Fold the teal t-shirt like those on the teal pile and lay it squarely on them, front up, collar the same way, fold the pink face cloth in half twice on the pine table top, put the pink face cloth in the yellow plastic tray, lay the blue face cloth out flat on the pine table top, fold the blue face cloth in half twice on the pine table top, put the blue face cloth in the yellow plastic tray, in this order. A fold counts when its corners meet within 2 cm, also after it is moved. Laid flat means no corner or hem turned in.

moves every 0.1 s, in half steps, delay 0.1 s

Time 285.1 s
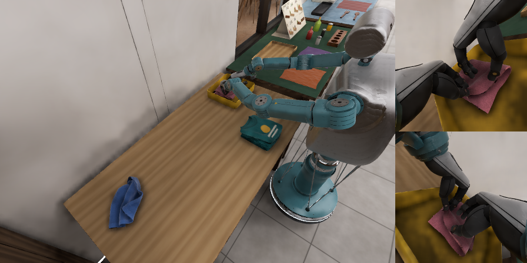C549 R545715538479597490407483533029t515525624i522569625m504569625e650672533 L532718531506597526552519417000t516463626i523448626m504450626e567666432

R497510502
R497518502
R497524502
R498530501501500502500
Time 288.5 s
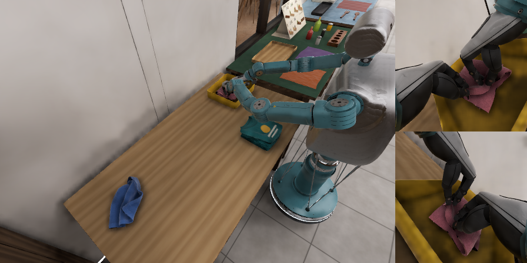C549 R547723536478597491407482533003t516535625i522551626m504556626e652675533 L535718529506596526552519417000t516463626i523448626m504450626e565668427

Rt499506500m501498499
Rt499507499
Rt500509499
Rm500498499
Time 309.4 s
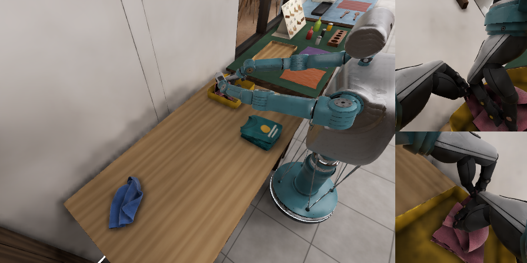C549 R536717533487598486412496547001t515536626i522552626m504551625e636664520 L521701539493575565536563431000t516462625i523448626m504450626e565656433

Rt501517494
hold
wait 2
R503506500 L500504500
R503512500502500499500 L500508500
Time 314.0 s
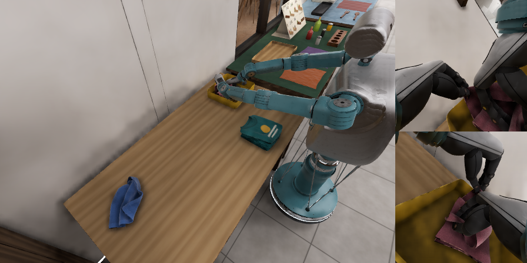C549 R538723532490599489412496547017t515532624i521563625m504565625e637664522 L520704540493575565536563431000t516462625i523448626m504450626e569660437

Rt501510497i500493498
R500498500
hold
Rt500504499m500498500
Ri500497499
Rt500505499i500496499
Rm500498499
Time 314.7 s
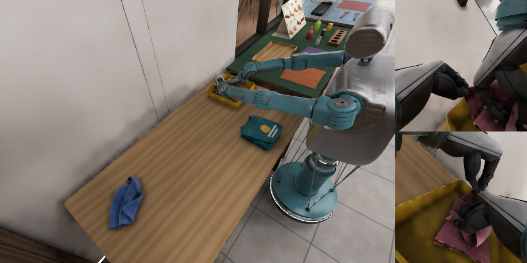C549 R539723532490599489412496547004t516540622i521558624m504560624e637664523 L520704540493575565536563431000t516462625i523448626m504450626e569660437

hold
Rt500505498i499495499m500498499
hold
Rm500498500
R500498500
R500492500t501506498 L502498499
R498486501500500503500 L503494498501500502500
R498484501i500495498 L502490496
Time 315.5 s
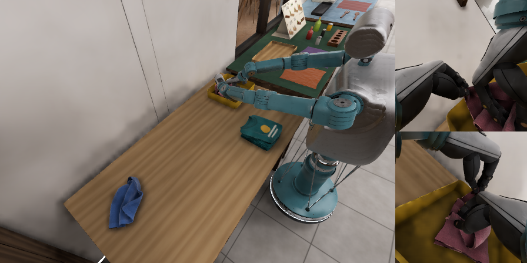C549 R539721532489599489412496547004t516540623i521558624m504559624e637664523 L520704540493575565536563431000t516462625i523448626m504450626e569660436

R500484503498500501500 L500490497
R498482501498500501500 L502492499501500502500
R498482501498500501500 L503492498
R498482501498500501500 L502492496
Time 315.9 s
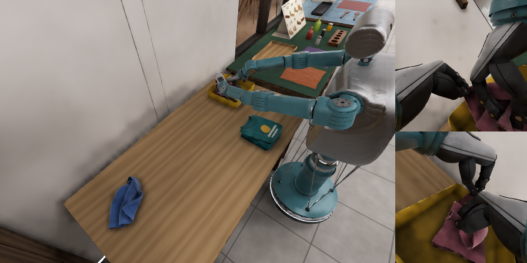C549 R538718532488598488412495547003t516540623i521558624m504559624e638663525 L520702539492575566536564432000t516462625i523448626m504450626e565658433

R500482500500500503500 L502490496503498500500
R500482500500500503500 L503492498
R500484503 L503492498501500502500
R498490501498500501500
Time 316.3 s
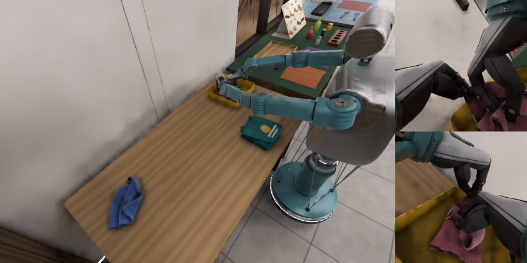C549 R538714532486598487412494547003t516540623i521558624m504559624e639662527 L521700538491574567536565433000t516462625i523448626m504450626e563659430

hold
hold
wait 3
R503504500500500497500 L500502500
R506510501500498497500 L503504500
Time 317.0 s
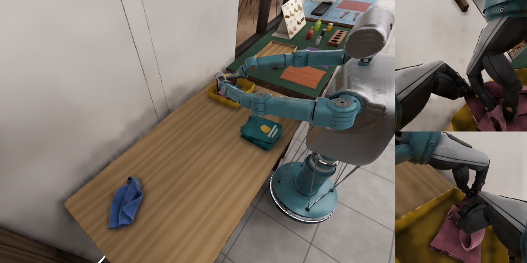C549 R538713532486598487412494547003t516540623i521558624m504559624e639661527 L521700538491574567536565433000t516462625i523448626m504450626e562659429

R507512499499498496500 L504506499499500498500
R507512499 L504508499
R504510499498498497500 L503508500
R504512499499498496500 L504508502499500498500
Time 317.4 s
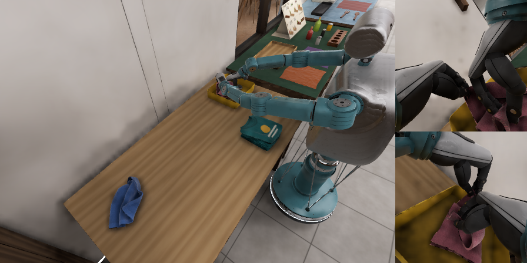C549 R539715532489598486412496547003t516540623i521558624m504559624e639662527 L522701538491574567536565433000t516462625i523448626m504450626e562659429

R506510498499498496500 L504506502
R507512499499498496500 L503506500
R507512502 L504506499499502498500
R506512501499498496500 L504506499
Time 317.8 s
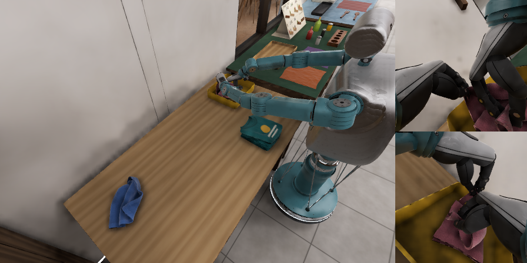C549 R541718532492599485411499545003t516540623i521558624m504559624e639663526 L522702538492575566536564432000t516462625i523448626m504450626e563660429

R507510499 L503506500
R506510498498498497500 L503506500499500498500
hold
L500500500
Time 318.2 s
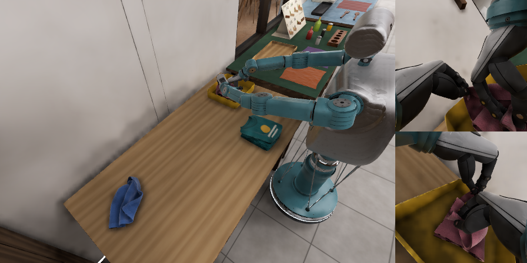C549 R542720532494599484410502544003t516540623i521558624m504559624e639663526 L523704538493575566536563431000t516462625i523448626m504450626e563660430

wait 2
Rt500504499i500497499m500501500
Rt500494501i500505501m500507501
Rt499483502i500514501m500514501
Rt499480502i500516501m500514501
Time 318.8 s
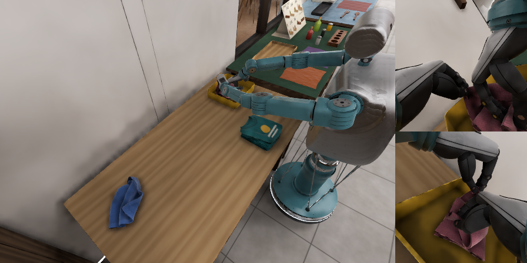C549 R542721532495599484410502544006t516539623i521559624m504561625e639664526 L523704538493575565537563431000t516462625i523448626m504450626e563659430

Rm500510500
Rt500492500
Ri500502500
hold
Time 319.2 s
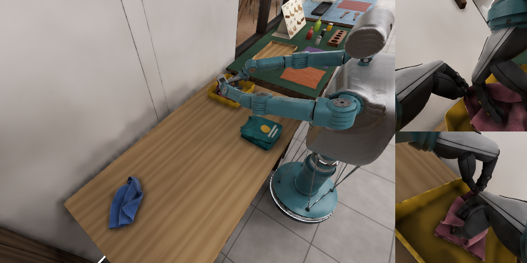C549 R542720532495599484410502544040t515520625i521574625m504575625e639663526 L523704538493575565537563431000t516462625i523448626m504450626e563659430

hold
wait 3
R502502499
hold
R504500499
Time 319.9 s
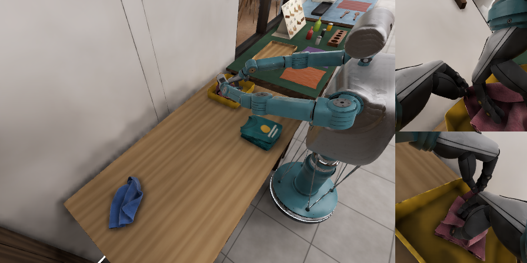C549 R542721532495599484410502544041t515519624i521575626m504575625e639664526 L523704538493575565537563431000t516462625i523448626m504450626e563659430

R504500499500500497500
R506500498
R505500496
R506500498499500498500
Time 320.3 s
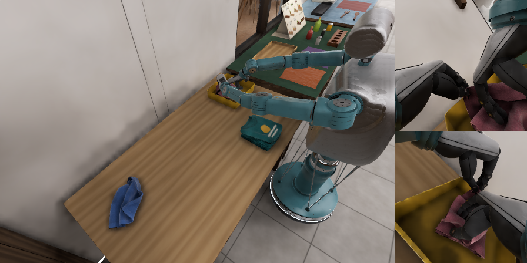C549 R543721531496599484410503544041t515519624i521575626m504575625e640664527 L523704538493575565537563431000t516462625i523448626m504450626e563659430

R506500495
R506500495499498498500
R508502497
R506500498499500498500
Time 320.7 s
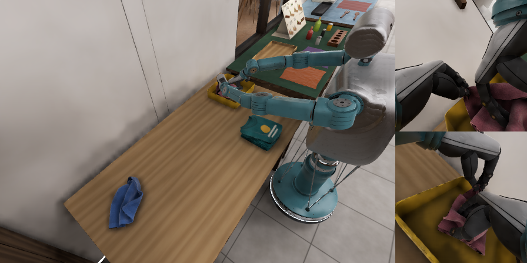C549 R545721530497599483410505543041t515519624i521575625m504575625e641664528 L523704538493575565537563431000t516462625i523448626m504450626e563659430

R504500499
hold
hold
hold
R492490493503506500500 L491506505
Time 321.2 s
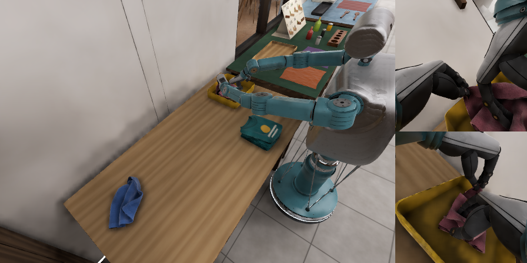C549 R546721530498598483410505543041t515519624i521575626m504575625e641664529 L523704538493575565537563431000t516462625i523448626m504450626e563659430

R485482487506512501500 L482504509501498502500
R483482485507514499500 L482496509
R487490490507514499500e483484485 L488496507501500502500
R487494493505514504500 L494496505
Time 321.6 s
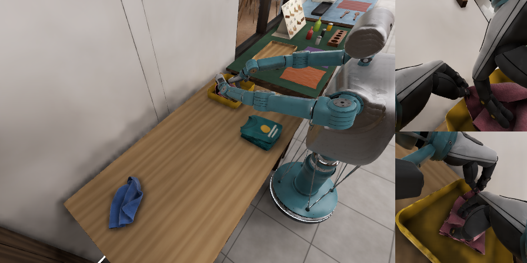C549 R543718528497599486413504550041t515519624i521575625m504575625e639663526 L521704540493575566537563432000t516462625i523448626m504450626e568660435

R486498498504514505500 L500498503501500502500
R488504497501512502500
R489508499501510502500
R493508501
